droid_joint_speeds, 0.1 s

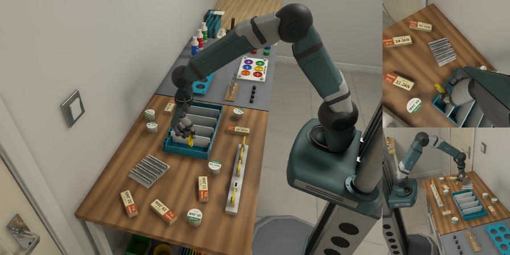R joints -19 29 100 52 5, 493 168 143, -59 -14 -80, 77 19 -60, 0, tips 17 46 122, 18 60 109, 6 44 74. Torso joints 667. Base. Camera 107 856 866, 37 -66 -65, -87 -49 -1

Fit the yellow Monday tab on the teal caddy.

[0.23, 0.56, -0.96, 0.40, -0.23, 1.00, 0.000, 0.000, 0.000, 0.000, 0.000, 0.000, 0.000, 0.000, 0.000, 0.000, 0.000, 0.000, 0.00]
